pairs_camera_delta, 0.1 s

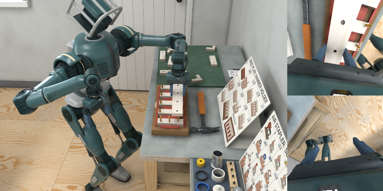R -200 98 1384, 3 82 57, -59 47 -66, 110. L 178 -9 1638, 4 83 56, -99 -3 11, 52. Base. Camera 1899, -3 -82 -56

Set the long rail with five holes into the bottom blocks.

R: position x=+0 y=+0 z=+0 | L: position x=+1 y=+0 z=+0 rotation rx=+0.0 ry=-0.3 rz=+0.4 grip=-10
